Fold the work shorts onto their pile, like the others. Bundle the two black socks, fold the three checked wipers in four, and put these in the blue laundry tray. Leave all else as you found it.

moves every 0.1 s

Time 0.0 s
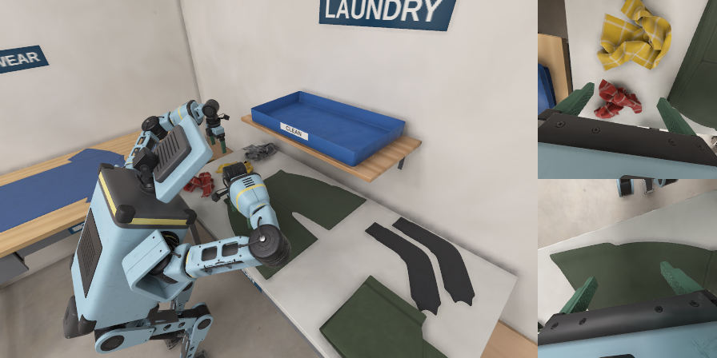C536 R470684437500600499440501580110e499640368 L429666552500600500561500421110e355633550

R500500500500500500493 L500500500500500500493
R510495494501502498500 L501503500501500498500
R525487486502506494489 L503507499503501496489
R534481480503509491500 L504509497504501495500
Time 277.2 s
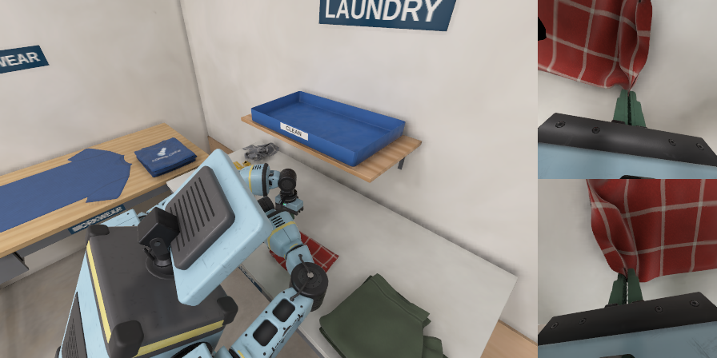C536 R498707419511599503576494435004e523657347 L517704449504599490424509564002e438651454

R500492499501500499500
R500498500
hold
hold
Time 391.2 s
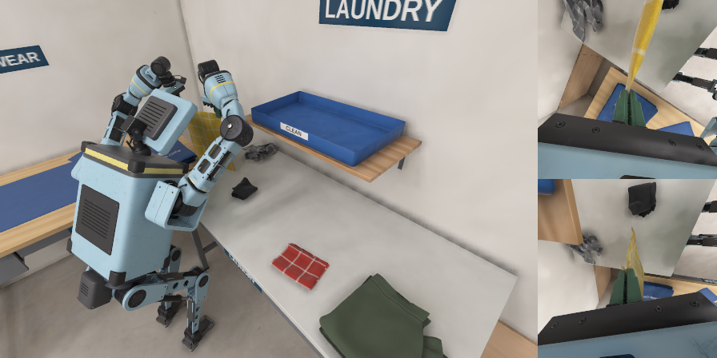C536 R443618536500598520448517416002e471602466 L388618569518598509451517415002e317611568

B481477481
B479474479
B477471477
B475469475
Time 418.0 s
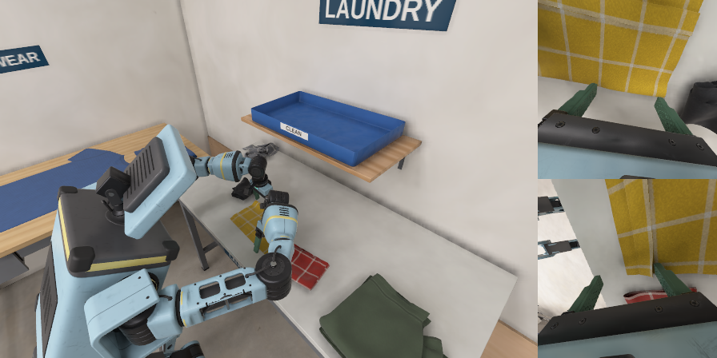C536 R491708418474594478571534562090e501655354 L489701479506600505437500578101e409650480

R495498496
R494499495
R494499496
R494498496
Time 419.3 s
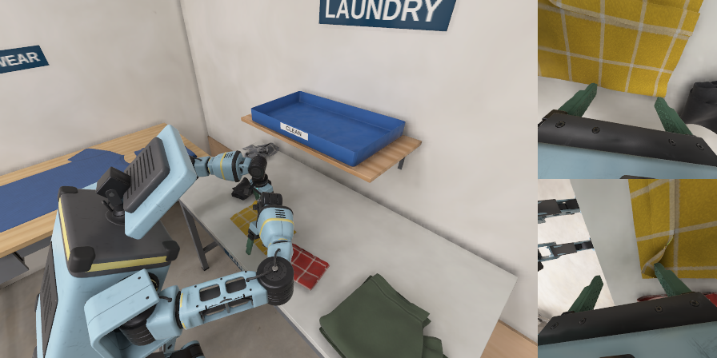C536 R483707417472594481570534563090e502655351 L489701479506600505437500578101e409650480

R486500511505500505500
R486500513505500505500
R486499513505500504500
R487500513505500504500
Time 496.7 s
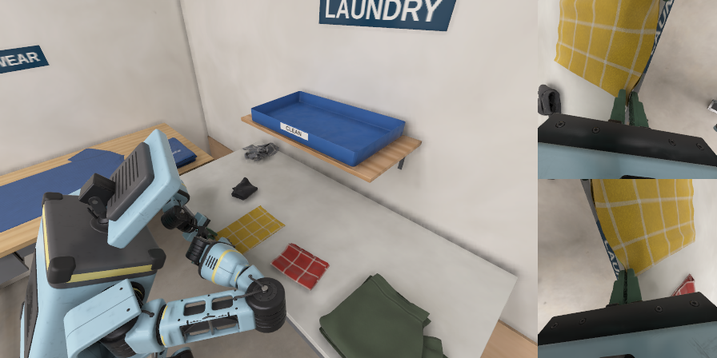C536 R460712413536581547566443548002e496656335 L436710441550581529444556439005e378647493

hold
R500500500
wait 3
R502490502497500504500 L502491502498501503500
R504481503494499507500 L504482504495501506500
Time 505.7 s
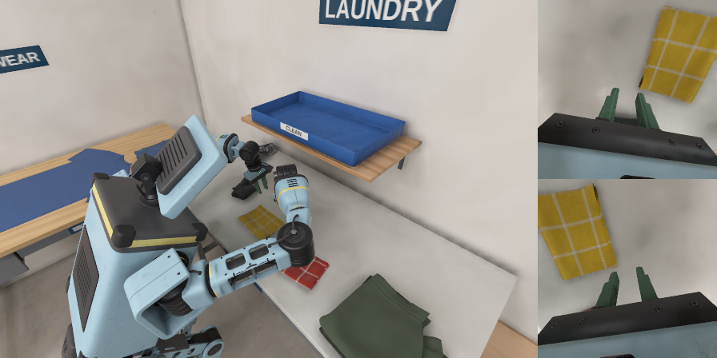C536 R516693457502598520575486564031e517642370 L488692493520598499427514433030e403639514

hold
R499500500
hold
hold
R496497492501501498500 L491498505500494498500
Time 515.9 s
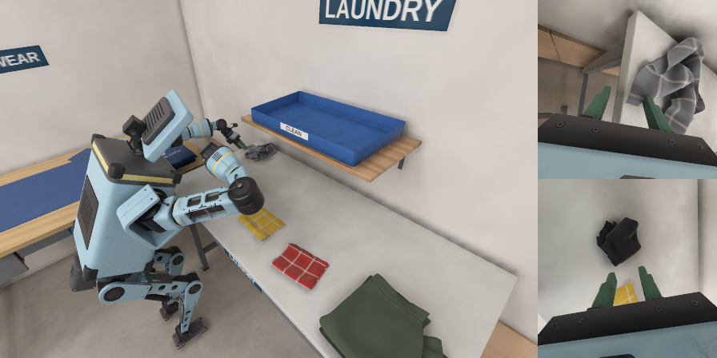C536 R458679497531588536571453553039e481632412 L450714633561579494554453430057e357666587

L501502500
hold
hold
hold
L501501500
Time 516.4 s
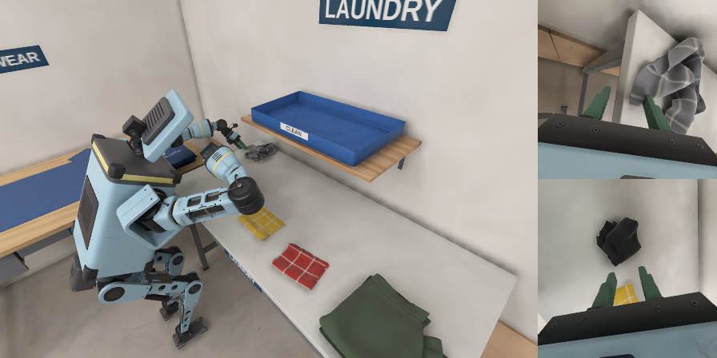C536 R458679497531588536571453553039e481632412 L450715633561579494554453431057e357666587

L501502500
hold
L499502501
L498502503
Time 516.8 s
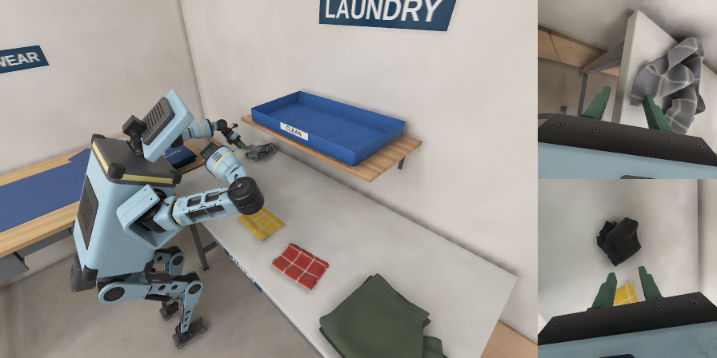C536 R458679497531588536571453553039e481632412 L450715633561579494554453431057e358666587

L497503504
L496503505
L496504505
L496504505
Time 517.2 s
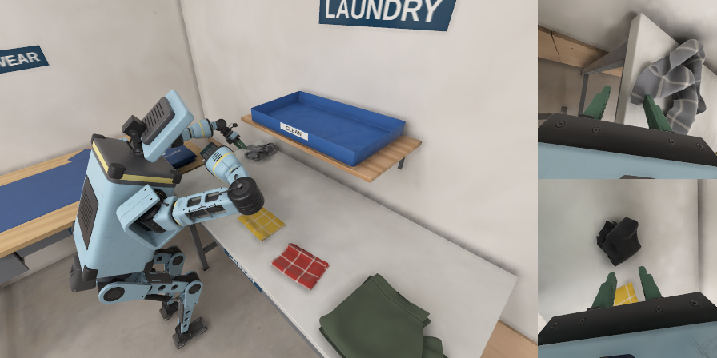C536 R458679497531588536571453553039e481632412 L449715635561579494554452431057e358666587

L496505505
L495505506
L495506505
L495506506
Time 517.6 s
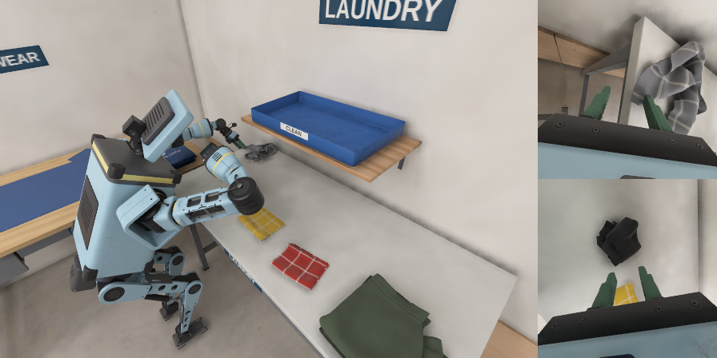C536 R458679497531588536571453553039e481632412 L448715636562578494554452431058e359666586

L496506505
L497506503
hold
hold
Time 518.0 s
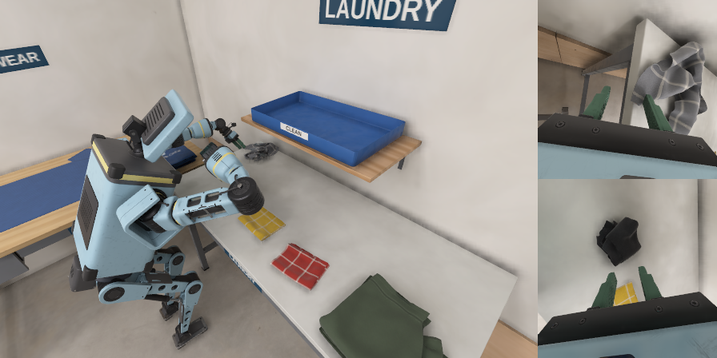C536 R458679497531588536571453553039e481632412 L447715637562578493554452431058e359666586

hold
L497506502
L495506503
L494506504
L494506504
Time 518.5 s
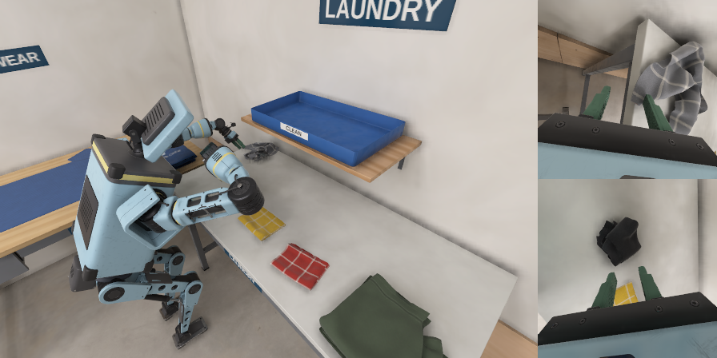C536 R458679497531588536571453553039e481632412 L446715638562578493554452431058e358666587

L494507504
L494507505
L494507504
hold
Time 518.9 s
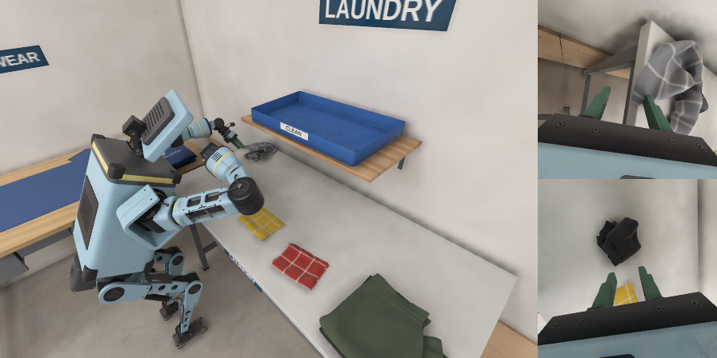C536 R458679497531588536571453553039e481632412 L445715639562578493554452431058e358666587

hold
hold
L498503501502500503500
L497499501
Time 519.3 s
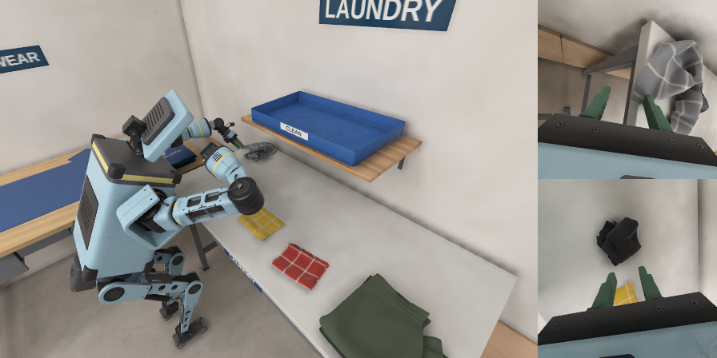C536 R458679497531588536571453553039e481632412 L444715639561579494554452431057e357666588

L498498500501501503500
L499498499
L502498497
L502499496
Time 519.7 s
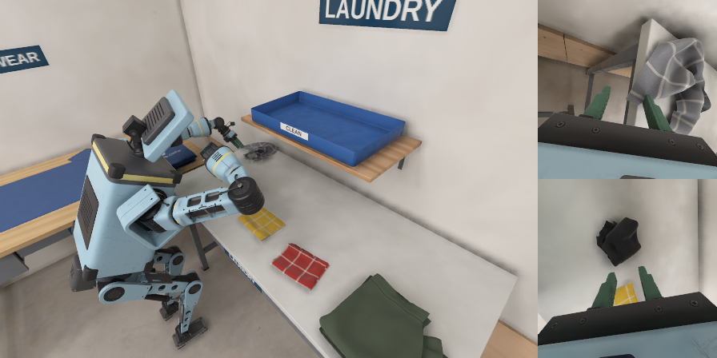C536 R458679497531588536571453553039e481632412 L444714639559580494555454430057e357665588

L504500495
L504501494
L506501492
L506501493
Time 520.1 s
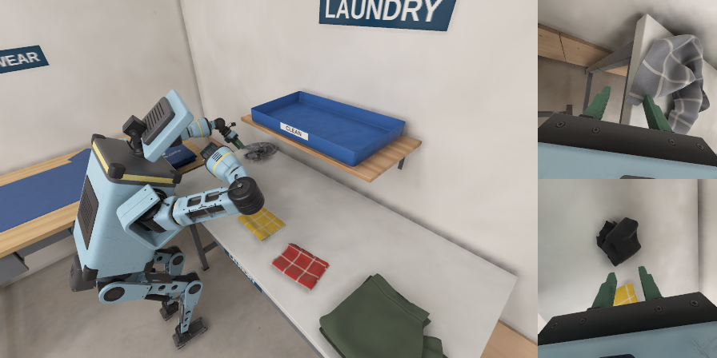C536 R458679497531588536571453553039e481632412 L446714636559580494555455430057e355666588

L504501495
hold
hold
hold
hold
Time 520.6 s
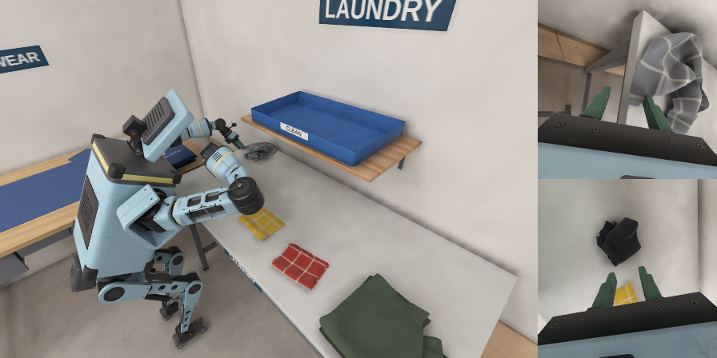C536 R458679497531588536571453553039e481632412 L447714635559580494555455430057e355666588

L501500500
L501501500
L501501500
hold
L499502501
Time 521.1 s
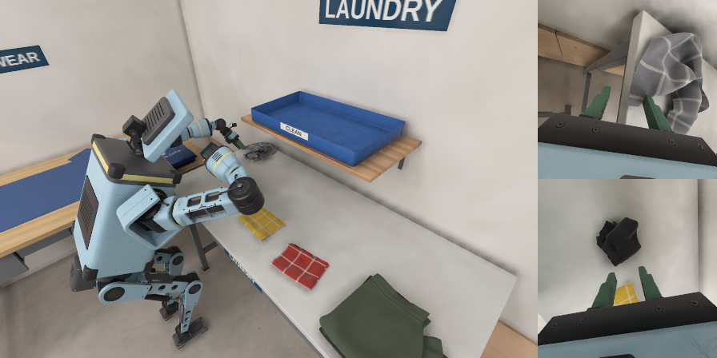C536 R458679497531588536571453553039e481632412 L447715635559580494555454430057e356666588

L498502503
L497502504
L496503504
L496503504
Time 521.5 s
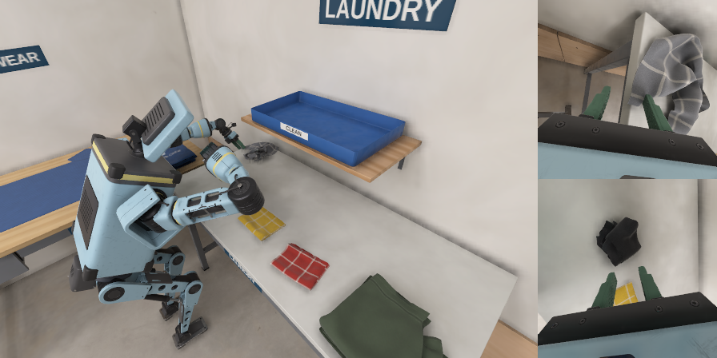C536 R458679497531588536571453553039e481632412 L446715636560580494554454430057e356666588

L496504504
L496504504
L496504504
L496505505
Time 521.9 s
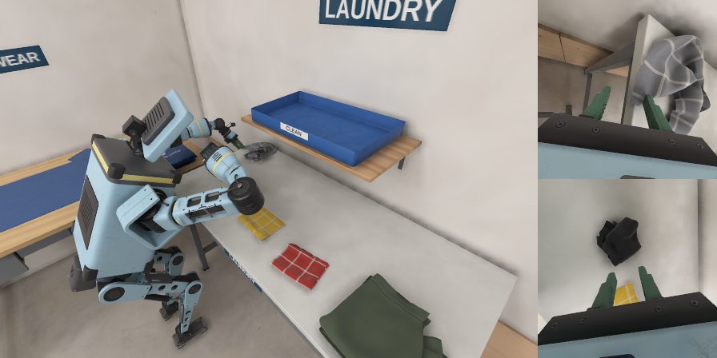C536 R458679497531588536571453553039e481632412 L445715637560580494554454430057e356666588

L496505504
L497505503
hold
hold
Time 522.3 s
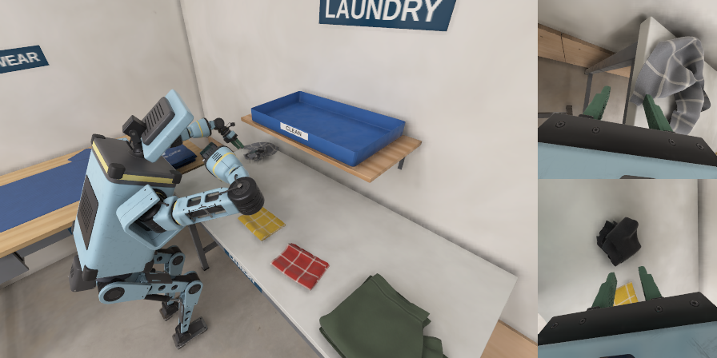C536 R458679497531588536571453553039e481632412 L444715638560580494554453430058e356666588

L497501501
L496497501
L497494501
L500491499
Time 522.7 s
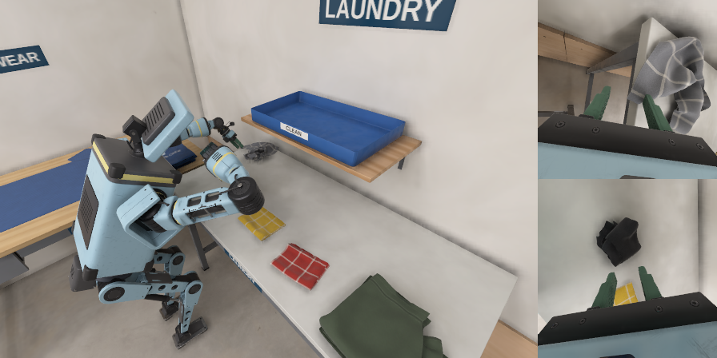C536 R458679497531588536571453553039e481632412 L443714638559580494555454430057e354665589

hold
L500498500
hold
hold
L502501496
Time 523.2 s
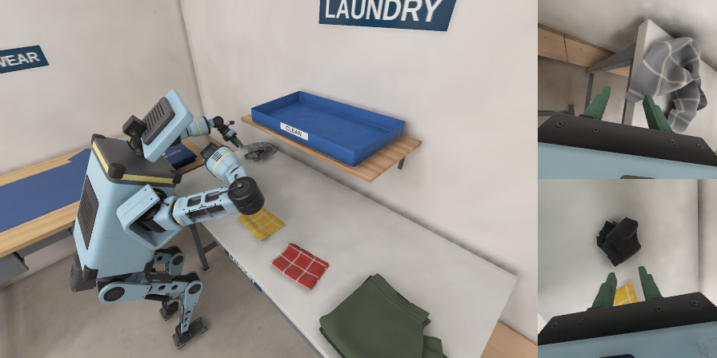C536 R458679497531588536571453553039e481632412 L443712638559580494555455430057e354665589

L505502491499499499500
L505503491
L505501493500500499496
L505500494
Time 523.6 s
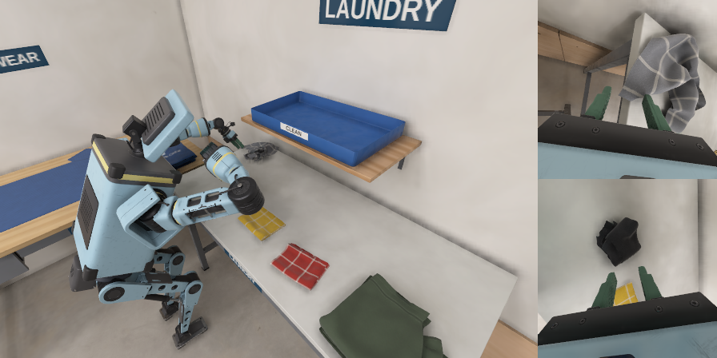C536 R458679497531588536571453553039e481632412 L445713635560580494555454430053e352666590

L504499495500500500490
L502497497
L501496499500500500490
L500496501500500500488
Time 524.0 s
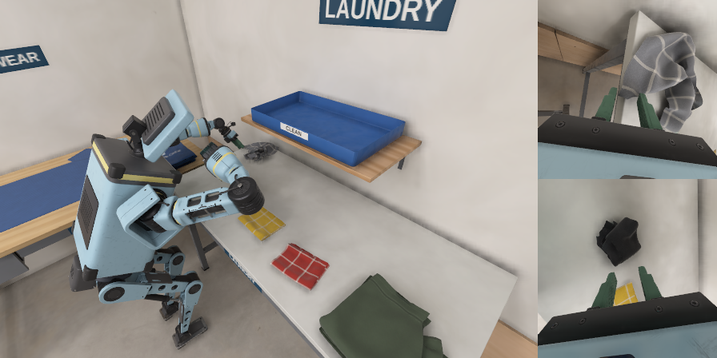C536 R458679497531588536571453553039e481632412 L446712633560580494555454430036e352666590

L499496502500500500484
L498497503
L496498504500500500491
L497498503500500500491
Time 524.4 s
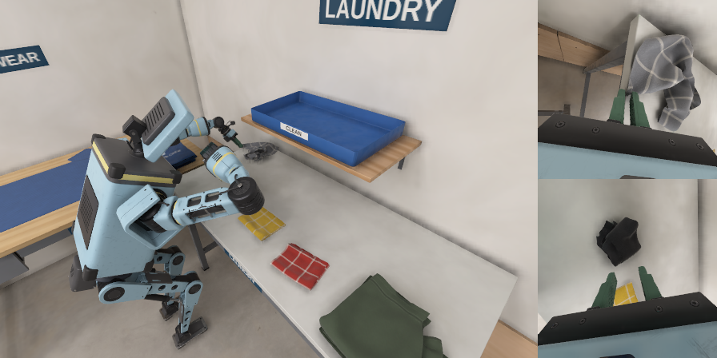C536 R458679497531588536571453553039e481632412 L446711634560580494555454430010e352665590

L499498502500500500495
hold
hold
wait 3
L500502499
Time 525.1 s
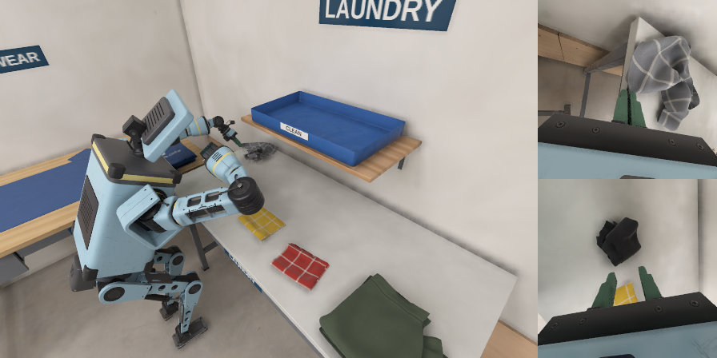C536 R458679497531588536571453553039e481632412 L445710635560580494555454430002e352665590

hold
hold
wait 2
L499486500
L497472499500501500500
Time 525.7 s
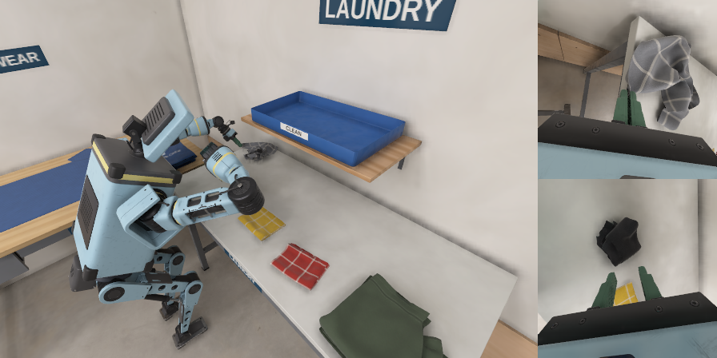C536 R458679497531588536571453553039e481632412 L445708635560580494555454430002e351664590

L497467498504504500500
L498470496508508501500
L498472493510510501500
L498473491511511501500e490483505
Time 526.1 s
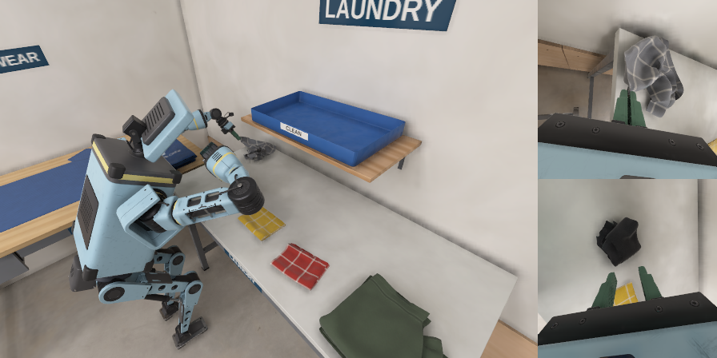C536 R458679497531588536571453553039e481632412 L444695633559580496548461421002e348658592

L499474488512511502500
L500474485512511502500
L501476481512511501500
L500479482511511501500
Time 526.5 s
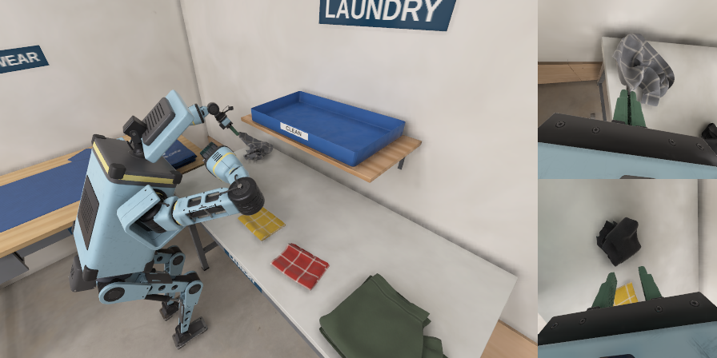C536 R458679497531588536571453553039e481632412 L444683627558582502534478408002e343652594

L500488488507507501500
hold
hold
hold
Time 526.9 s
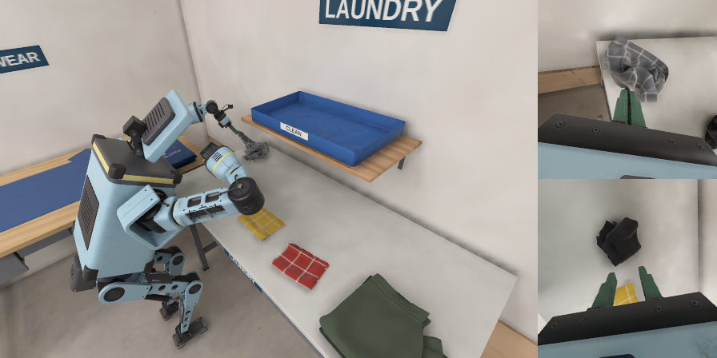C536 R458679497531588536571453553039e481632412 L444680624557582504528484405002e342650594

hold
hold
L500485492505505500500
L501470483509510500500
L500464480511512501500
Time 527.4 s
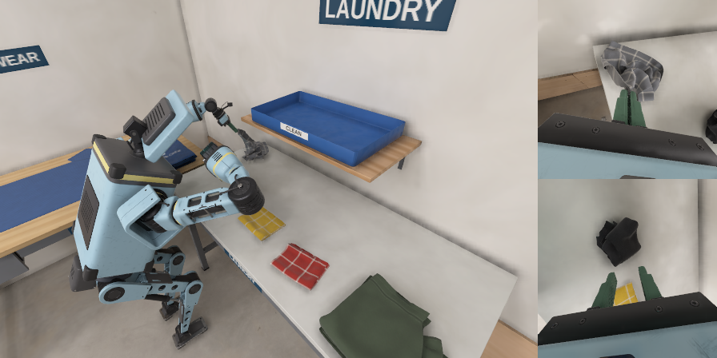C536 R458679497531588536571453553039e481632412 L444674620558582505521491403002e341648594

L499465479511512501500
L498466480511512501500e495482498
L497467480511512501500e496481498
L496467479510513501500
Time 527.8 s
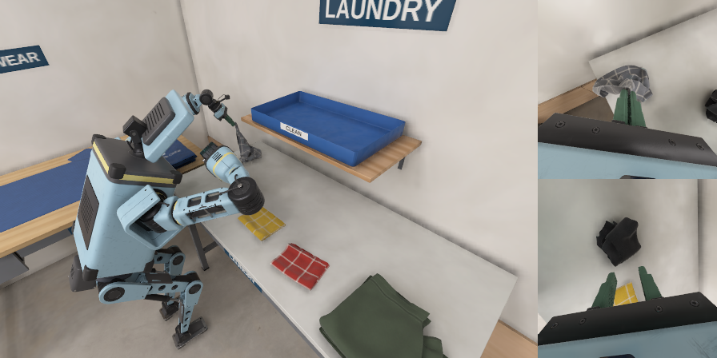C536 R458679497531588536571453553039e481632412 L443659611558581508503508400002e340640594

L495467479510513500500
L494468480511512500500
L493469480511511501500
L493469480510511501500
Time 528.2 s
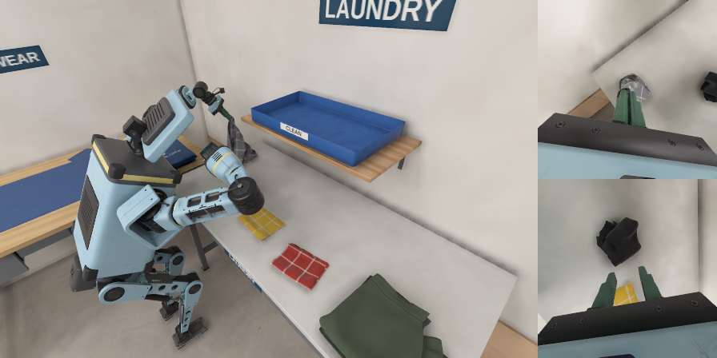C536 R458679497531588536571453553039e481632412 L440645602559580511485524404002e338634593

L492469479509510501500e496483496
L490470479509509501500e495483496
L489470479509508501500e496483495
L488471479509508501500
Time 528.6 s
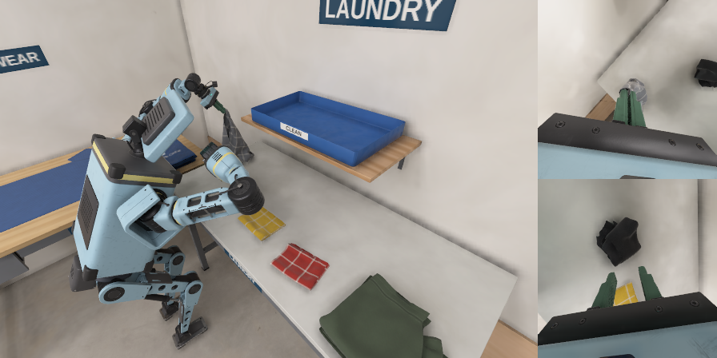C536 R458679497531588536571453553039e481632412 L435631593560579514472537411002e337627591

L487471478509508501500
L486470478509508501500
L486471478509509501500
L485472477509509501500
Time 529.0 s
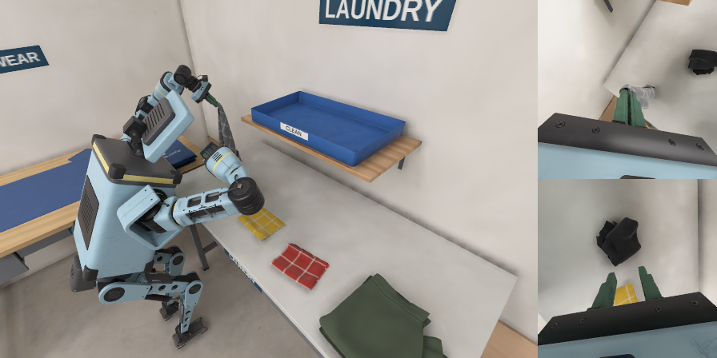C536 R458679497531588536571453553039e481632412 L430620585561577517463547420002e335621589

L483473477509508501500
L482473477509508501500e492483493
L483474479508508500500
L489484487505505500500
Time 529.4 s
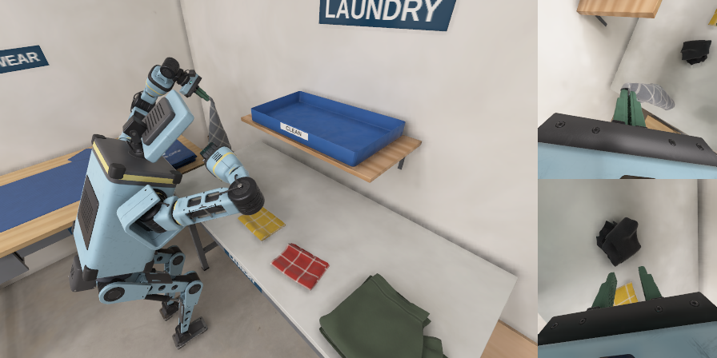C536 R458679497531588536571453553039e481632412 L422607575563575519453557433002e332614586

hold
hold
hold
hold
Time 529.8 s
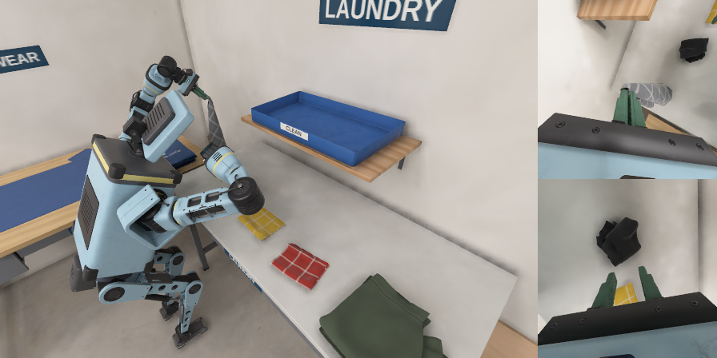C536 R458679497531588536571453553039e481632412 L421605573563575520451558436002e332613586

hold
L500499500
hold
hold
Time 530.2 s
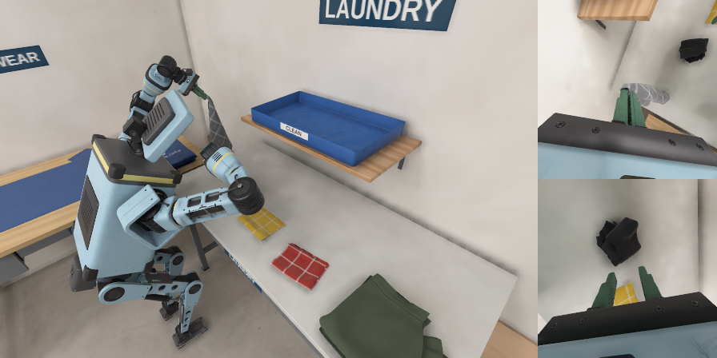C536 R458679497531588536571453553039e481632412 L421605573563575520451558435002e332613585

hold
hold
hold
hold
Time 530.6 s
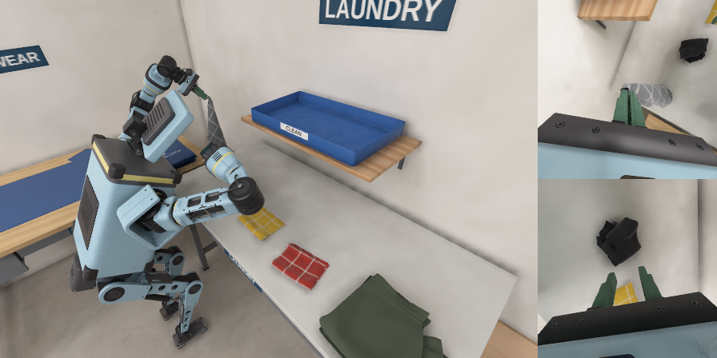C536 R458679497531588536571453553039e481632412 L421605573563575520451558436002e332613585

hold
hold
hold
hold
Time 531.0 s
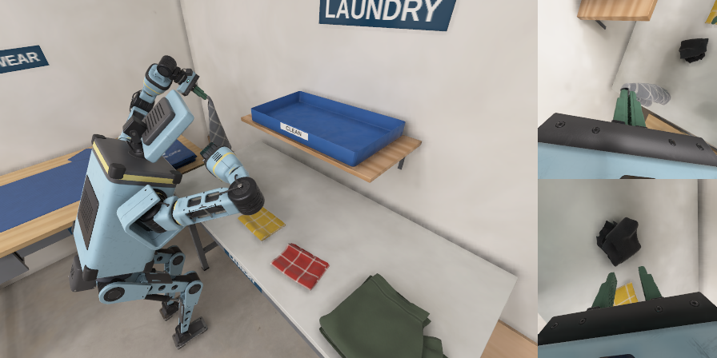C536 R458679497531588536571453553039e481632412 L421605573563575520451558436002e332613585

hold
hold
hold
hold
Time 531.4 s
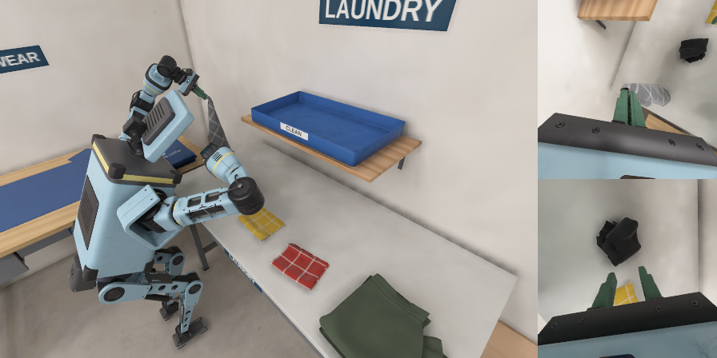C536 R458679497531588536571453553039e481632412 L421605573563575520451558436002e332613585

hold
hold
hold
hold
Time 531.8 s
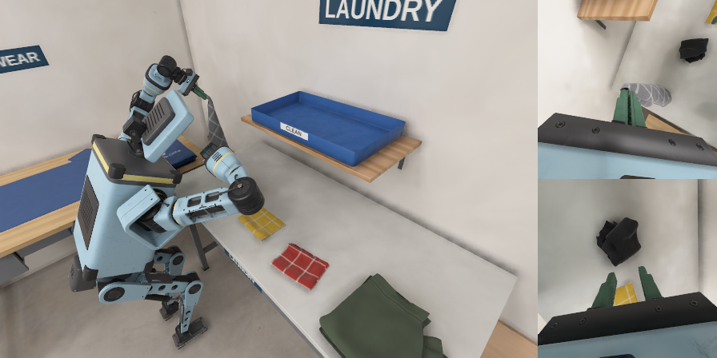C536 R458679497531588536571453553039e481632412 L421605573563575520451558436002e332613585

hold
hold
hold
hold
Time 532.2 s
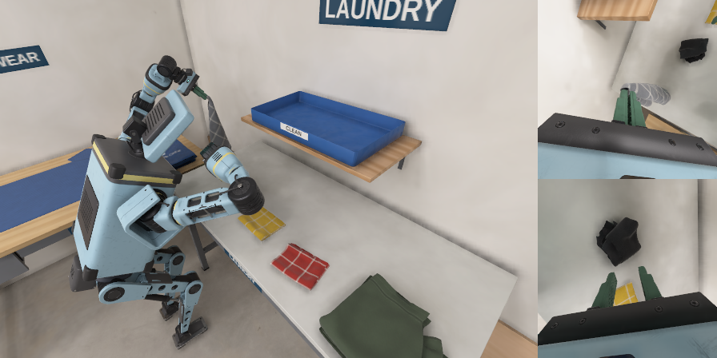C536 R458679497531588536571453553039e481632412 L421605573563575520451558436002e332613585

hold
hold
hold
hold
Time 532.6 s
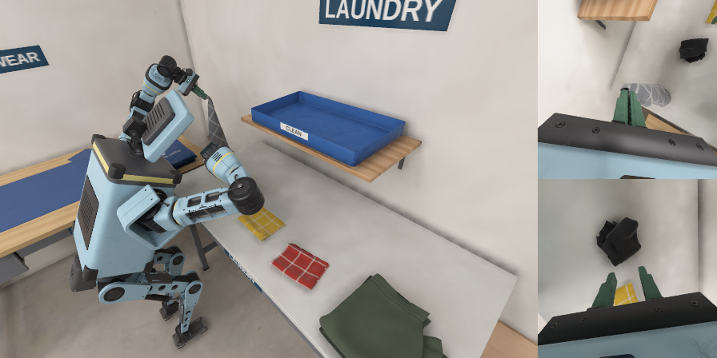C536 R458679497531588536571453553039e481632412 L421605573563575520451558436002e332613585

hold
hold
hold
hold
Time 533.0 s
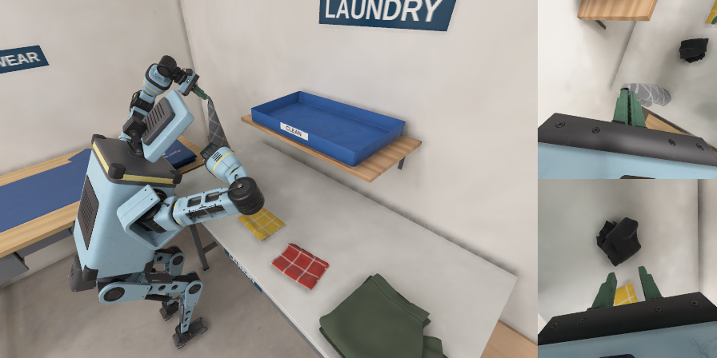C536 R458679497531588536571453553039e481632412 L421605573563575520451558436002e332613585

hold
hold
hold
hold
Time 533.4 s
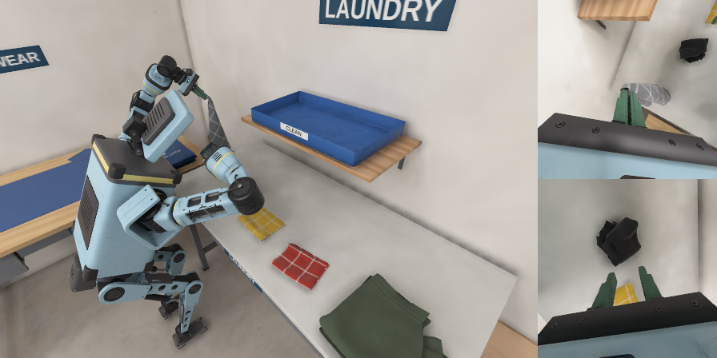C536 R458679497531588536571453553039e481632412 L421605573563575520451558436002e332613585

hold
hold
hold
B499500500
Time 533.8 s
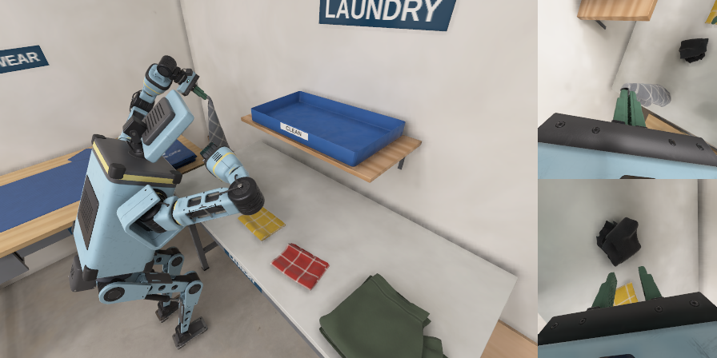C536 R458679497531588536571453553039e481632412 L421605573563575520451558436002e332613585

B490502500
B476506500
B462510500
B451512500
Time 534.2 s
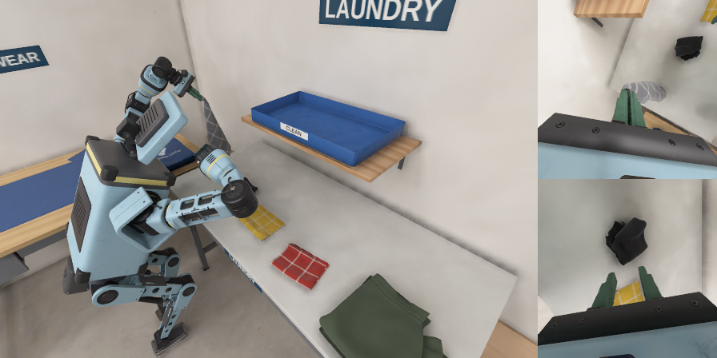C536 R450680493531588536571454553039e472632408 L413605569563575519450558435002e324613581

B446513500
B448513500
B456511500
B468508500
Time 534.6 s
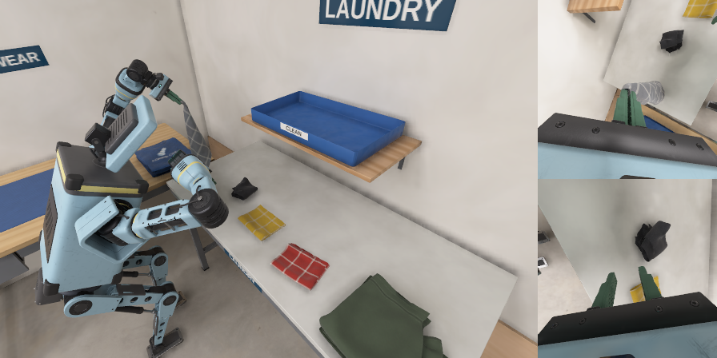C536 R430679484531588536571453553039e451632398 L393605559563575520451559436002e303613572

B482505500
hold
hold
hold
